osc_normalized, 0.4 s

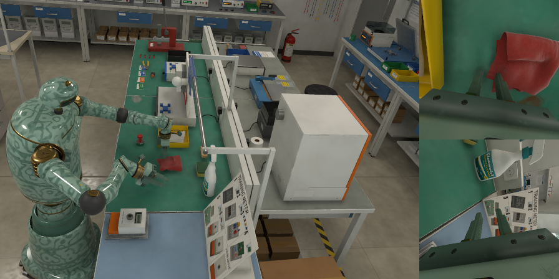R 578 -198 969, 87 0 -50, 50 -2 87, 30. L 593 197 817, 2 -11 -99, -1 -99 11, 27. Base. Camera 538 -1417 2107, 15 80 -58, 99 -12 9

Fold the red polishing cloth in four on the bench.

[0.000, 0.000, 0.000, 0.000, 0.000, 0.000, 0.45, 0.002, 0.002, -0.003, 0.000, 0.000, 0.000, 0.52, 0.000, 0.000, 0.000]
